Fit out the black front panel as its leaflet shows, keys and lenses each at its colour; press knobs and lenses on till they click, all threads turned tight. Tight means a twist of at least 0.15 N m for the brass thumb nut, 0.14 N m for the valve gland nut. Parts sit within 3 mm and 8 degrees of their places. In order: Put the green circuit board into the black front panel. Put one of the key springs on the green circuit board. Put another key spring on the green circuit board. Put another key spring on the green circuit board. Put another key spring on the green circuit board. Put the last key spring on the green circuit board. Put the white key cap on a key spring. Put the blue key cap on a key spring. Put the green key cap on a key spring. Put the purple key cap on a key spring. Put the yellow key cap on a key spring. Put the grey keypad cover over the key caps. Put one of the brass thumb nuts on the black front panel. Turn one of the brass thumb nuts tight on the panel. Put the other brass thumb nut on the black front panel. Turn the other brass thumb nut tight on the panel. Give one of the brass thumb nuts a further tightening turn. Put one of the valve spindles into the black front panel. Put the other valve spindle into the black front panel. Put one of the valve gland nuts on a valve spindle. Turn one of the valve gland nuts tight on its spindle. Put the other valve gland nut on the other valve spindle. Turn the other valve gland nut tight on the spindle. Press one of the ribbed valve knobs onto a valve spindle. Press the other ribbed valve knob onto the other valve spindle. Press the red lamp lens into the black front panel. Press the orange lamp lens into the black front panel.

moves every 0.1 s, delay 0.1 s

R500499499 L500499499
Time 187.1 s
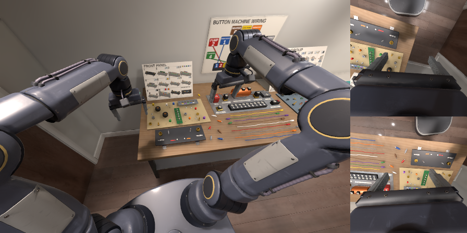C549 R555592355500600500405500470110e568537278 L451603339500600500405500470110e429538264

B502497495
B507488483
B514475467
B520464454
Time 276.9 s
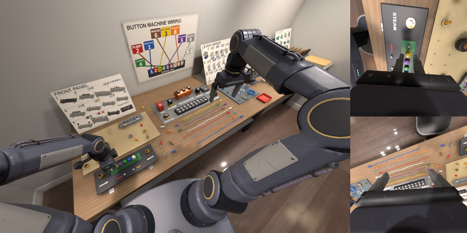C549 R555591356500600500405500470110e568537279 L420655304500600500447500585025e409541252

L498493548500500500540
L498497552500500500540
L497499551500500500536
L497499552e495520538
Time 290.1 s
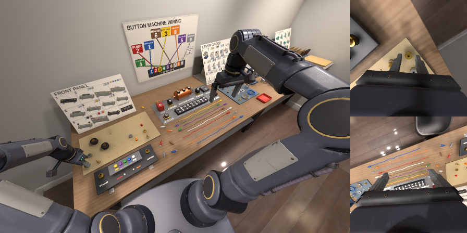C549 R555591356500600500405500470110e568537278 L373671306500600500402500518036e395553262

hold
L500499499
L500499499501500500464
hold
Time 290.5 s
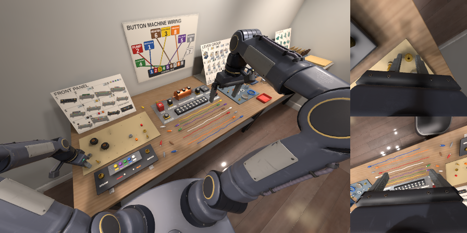C549 R555591356500600500405500470110e568537278 L374673306500600500402500518036e394553262

hold
hold
hold
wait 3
L500484499
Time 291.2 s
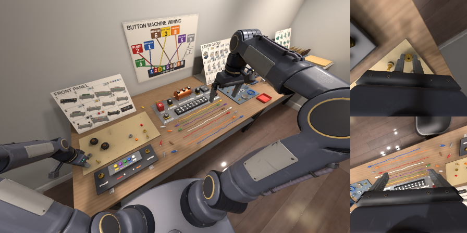C549 R555591356500600500405500470110e568537278 L374673306500600500402500518021e394553262

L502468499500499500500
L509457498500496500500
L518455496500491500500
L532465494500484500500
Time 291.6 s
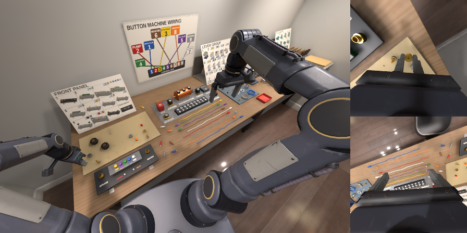C549 R555591355500600500405500470110e568537278 L376659306500600501401500514021e402545253

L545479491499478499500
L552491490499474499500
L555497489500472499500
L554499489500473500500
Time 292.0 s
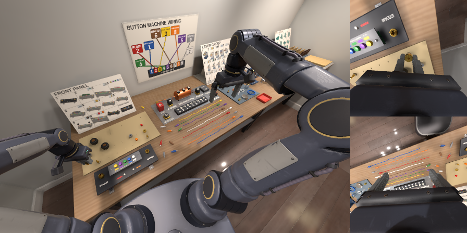C549 R555591356500600500405500470110e568537279 L395651302500600500402500480013e410539245

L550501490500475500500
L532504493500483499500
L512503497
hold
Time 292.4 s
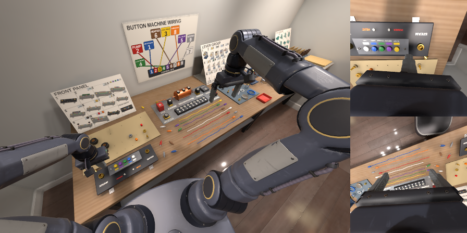C549 R555591356500600500405500470110e568537279 L412652299500600500412500452000e413538244

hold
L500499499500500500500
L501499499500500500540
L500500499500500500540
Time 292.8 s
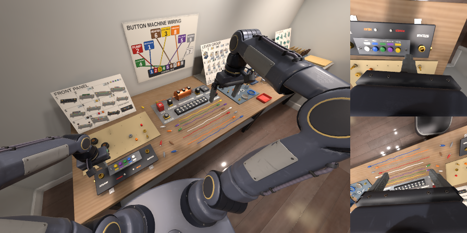C549 R555591356500600500405500470110e568537279 L412652299500600500413500452000e413538244

L500500499500500500540
L500499499500500500540
L500499499500500500540
L500500499501500500529
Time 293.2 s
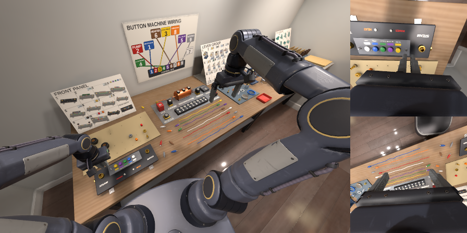C549 R555591356500600500405500470110e568537279 L412652299500600500412500452024e413538244

L500500499
L500499499500500500500
hold
hold
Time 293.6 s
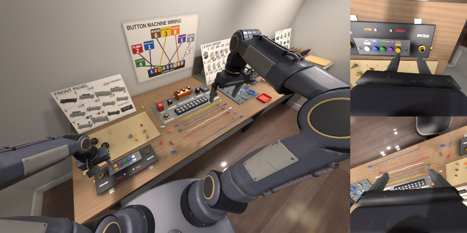C549 R555591356500600500405500470110e568537279 L412652299500600500413500452045e413538244

hold
L494501495502512501493
L487503492504525502500
L482504489506535502500
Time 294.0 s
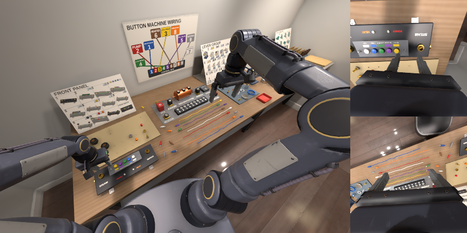C549 R555591356500600500405500470110e568537279 L410653297499600503405500468044e413538241

L480505488507541501500
L480505488507542500500
L481504489507540500500e495502487
L482504489507538499500e492504489
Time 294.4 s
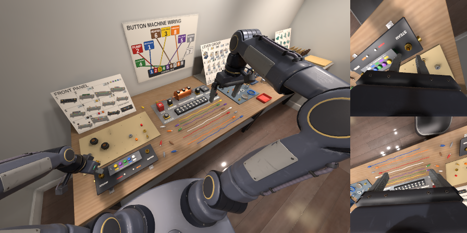C549 R555591356500600500405500470110e568537279 L401655293504599513404500527038e411538235

L482504488506538497500e490505493
L483506487505539497500e486507497
L484510487505538496500
L486514489504532496500
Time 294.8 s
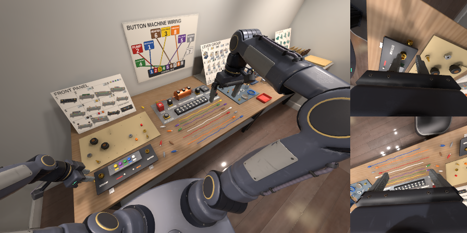C549 R555591356500600500405500470110e568537279 L394658288517597515433500575038e405541234

L492519493502519498500
L497519496501508500500
L500511498
hold
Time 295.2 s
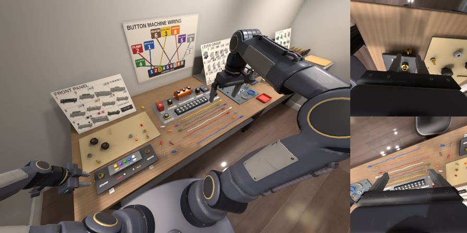C549 R555591356500600500405500470110e568537279 L392665286522597514448500585038e399545236

hold
L500499499500500500500
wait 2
L501502499504497494496
L501505498508495487500
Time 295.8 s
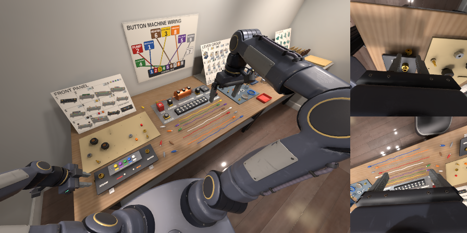C549 R555591356500600500405500470110e568537279 L392665287523596514448500585038e397546236

L500507497511494483500
L500507497513493482500
L500506497514492482500
L499506497515492482500
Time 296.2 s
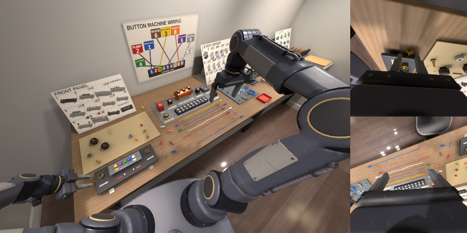C549 R555591356500600500405500470110e568537279 L392668286544584533439501579034e387554230

L498505498516493483500
L498505498515493484500
L499504497513493486500
L500503498510495490500
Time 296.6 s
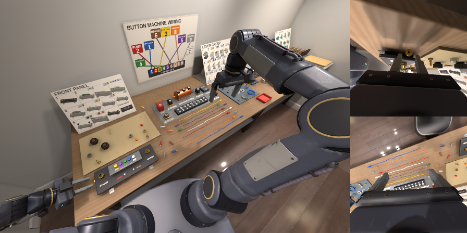C549 R555591356500600500405500470110e568537279 L391671285557561554431500572034e377567221

L500501499506498494500
L500500499
L501500499500500500500
hold
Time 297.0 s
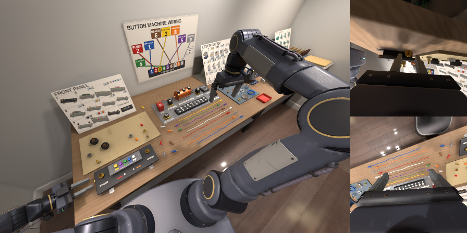C549 R555591356500600500405500470110e568537279 L391671285560553561429500570034e375571219

L502500500
L505502503
L509505507500499500500
L510507509
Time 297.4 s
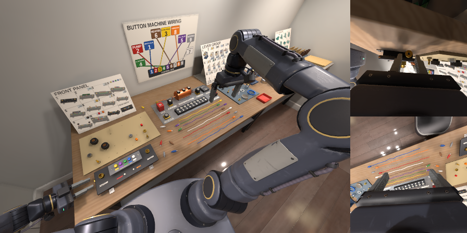C549 R555591356500600500405500470110e568537279 L392672286559553561429500570034e374572219

L508507508500499501500
L509507508500499501466
hold
hold
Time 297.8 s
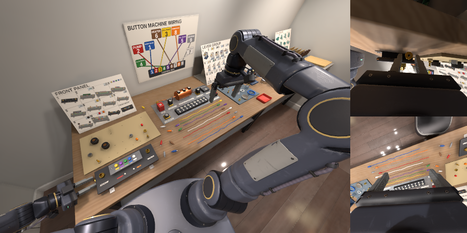C549 R555591356500600500405500470110e568537280 L393673287559553561428501570034e374573221

hold
hold
hold
hold
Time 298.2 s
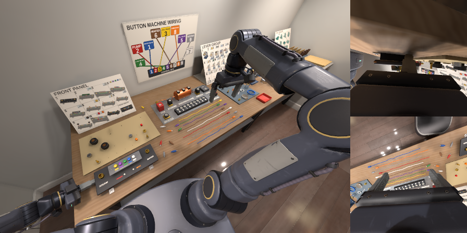C549 R555591356500600500405500470110e568537279 L395675289559553561428500569000e373574220

hold
hold
L500498499500500500536
hold
hold
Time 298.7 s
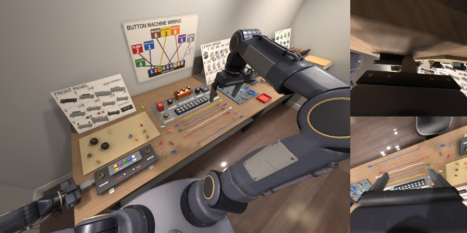C549 R555591356500600500405500470110e568537279 L395675289558554561427500569000e373573220

hold
hold
hold
L506498498
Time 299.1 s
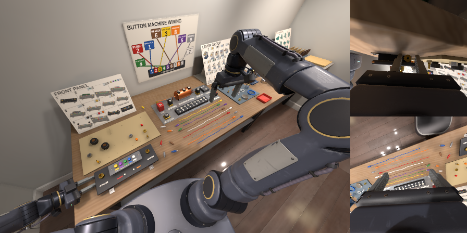C549 R555591356500600500405500470110e569537278 L394675289557554562427499568035e374573220

hold
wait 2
L501495493
L496492487500501499540
L491489483496499499540
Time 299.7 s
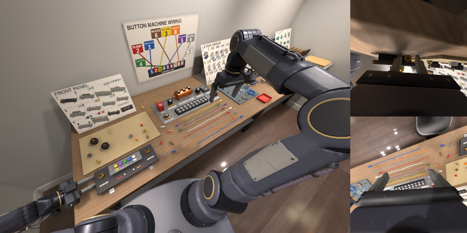C549 R555591355500600500405500470110e568537278 L394674287557554562427499569036e375572219

L489488484491497499540
L495490490484494498540
L502491495477491496540
L506490497475489493537
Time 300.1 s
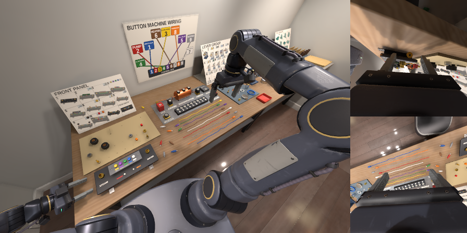C549 R555591356500600500405500470110e568537279 L390670283555563555423513562080e381561224

L507489498475487489500
L508489498476486484500
L509487498477484480500
L509486499480482477500
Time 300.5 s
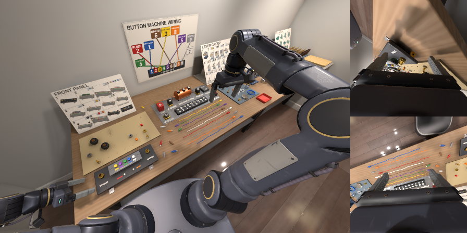C549 R555591356500600500405500470110e568537279 L393665282558570541419547535110e386555231

L509485500483481474500
L509484502486479471500
L508484503489477469500
L508484504494475467500
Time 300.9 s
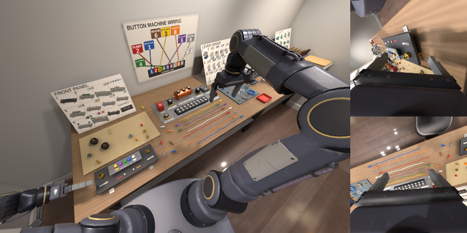C549 R555591356500600500405500470110e568537279 L397659282571555544440580498110e383559232

L506487504498475469500
L503500503500481478500
L502513501500490489500
L501512500500496496500
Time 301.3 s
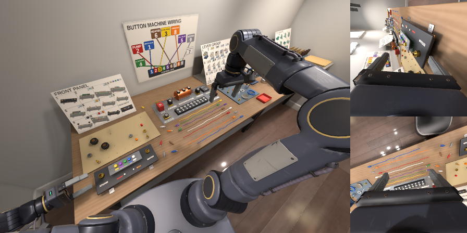C549 R555591356500600500405500470110e568537279 L399657284570529565478596481110e376567229

hold
hold
hold
L502501501503503498500
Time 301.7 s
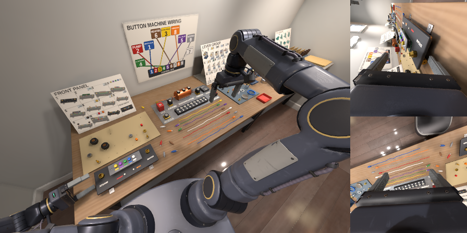C549 R555591356500600500405500470110e568537279 L399659284569528566480596481110e375568229

L504502503504506496500
L508502506503506497500
L511501509502504498500
L509500510
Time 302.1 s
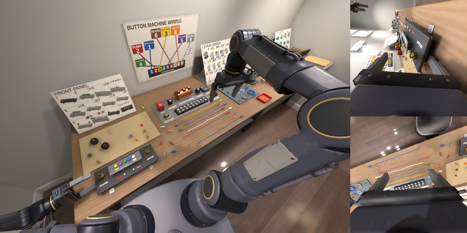C549 R555591356500600500405500470110e568537279 L402660287575521562483598486110e372573231

L504499510
L499499510
L495500510
L492500510
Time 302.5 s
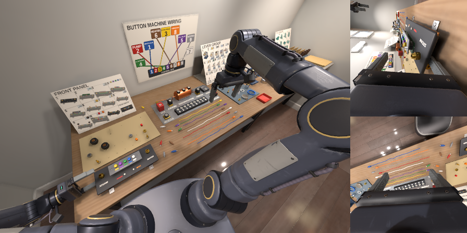C549 R555591356500600500405500470110e568537279 L401660292576521562484598487110e371574233

L492499510
L492499509
L493499509
L493499509
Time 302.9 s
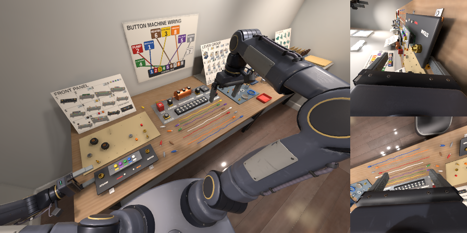C549 R555591356500600500405500470110e568537279 L398660296576521562484598487110e370575235

L493499509
hold
hold
hold
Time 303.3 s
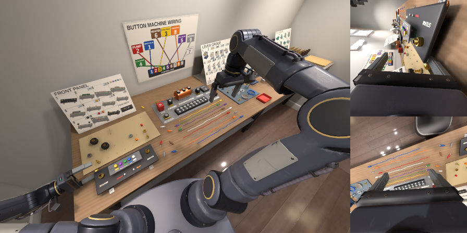C549 R555591356500600500405500470110e568537279 L396660298576521562484598487110e370576237

hold
L496499496
L492499492
L491499490
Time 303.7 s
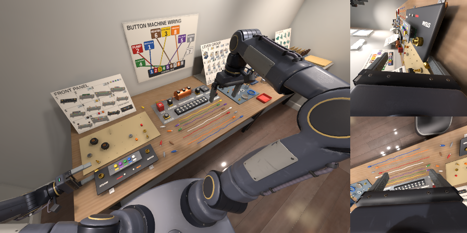C549 R555591356500600500405500470110e568537279 L394660297576521562484598487110e370576236

L492498491499500502460
L496493496494500508460
L500490501488500515460
L503494504482501523500
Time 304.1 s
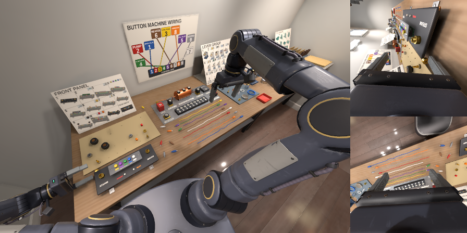C549 R555591356500600500405500470110e568537279 L392658295572535560473594478106e375568236

L502500504477503528460
L500504504476504529460
L499505504476503530460
L498504504477503531460
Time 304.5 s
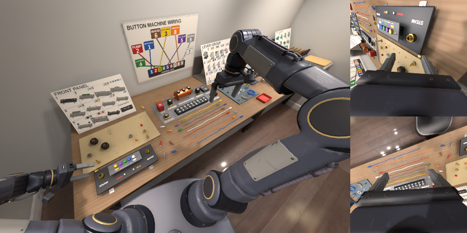C549 R555591356500600500405500470110e568537279 L392660297549579536437561452070e393549241

L497502504477504532500
L497502504478503531500
L496503504481503529500
L497510503488502520500
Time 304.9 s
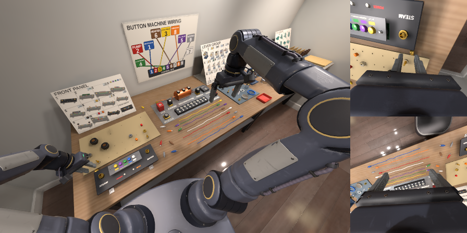C549 R555591356500600500405500470110e568537279 L390661300509599506417511445030e404543249

L499516501494501510500
L499512498497500503500
L500505499499500501500
hold
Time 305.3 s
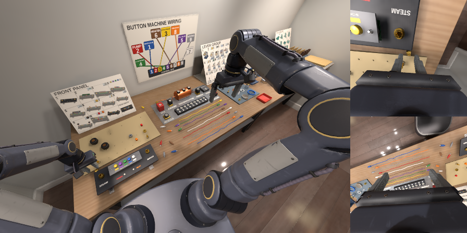C549 R555591356500600500405500470110e568537278 L390666300500600500417500445030e404544255

hold
L500506498
L500513498
L500517499
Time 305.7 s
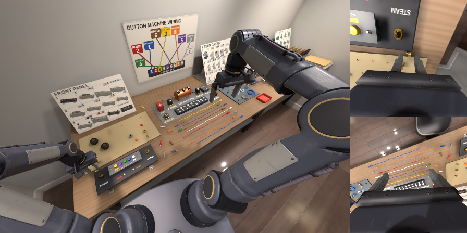C549 R555591356500600500405500470110e568537279 L390669300500600500417500445030e403545257

L500517499
L500515499
L501513499500501500500
L501507499
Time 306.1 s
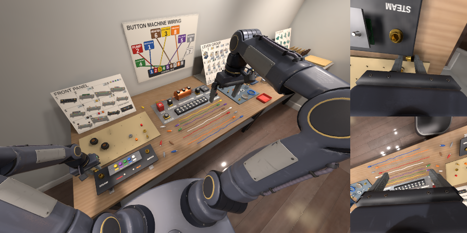C549 R555591356500600500405500470110e568537278 L390676300500600500416500445030e401549263

hold
hold
L500500499500500500470
hold
hold
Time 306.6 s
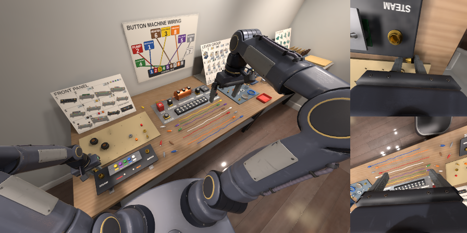C549 R555591356500600500405500470110e568537278 L390676300500600500416500446030e401549263

hold
hold
hold
hold
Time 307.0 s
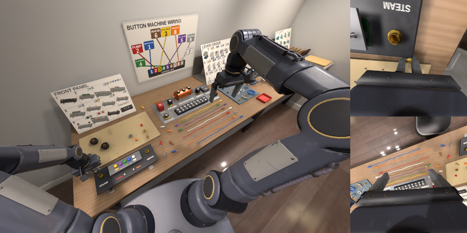C549 R555591356500600500405500470110e568537278 L390676300500600500416500446014e401549263

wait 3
L496489497
L492480495
L490475493
L490477490
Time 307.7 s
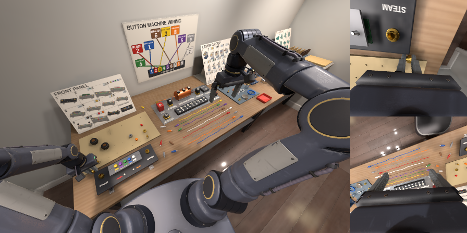C549 R555591356500600500405500470110e568537278 L387669298500600500416500446014e402546257

L492485482
L495495473
L497504472
L499509477
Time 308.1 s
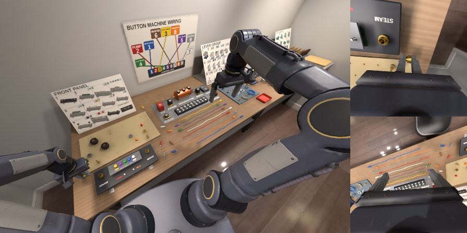C549 R555591356500600500405500470110e568537279 L384666289500600500416500446014e404543249

L500514485
L500517493
L500518497
L500516499500500500516
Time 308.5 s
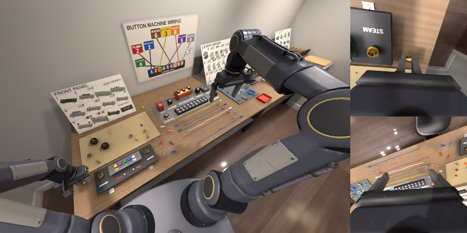C549 R555591356500600500405500470110e568537279 L384674285500600500416500446014e401545252

L500510499
hold
hold
hold
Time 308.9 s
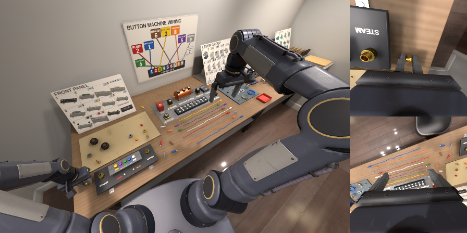C549 R555591356500600500405500470110e568537279 L384676285500600500416500446030e399547255

hold
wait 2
L500487499
L500476499502502501506
L497479500508511504500
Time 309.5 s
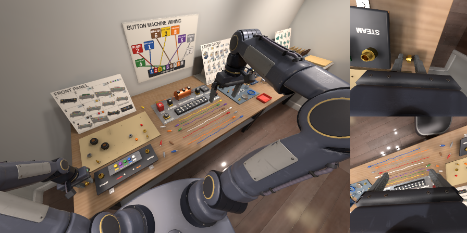C549 R555591356500600500405500470110e568537278 L384673285500600500416500446030e402544250

L494489501514520507500
L495495500515520506500
L496498500513517504500
L497499500512516504500
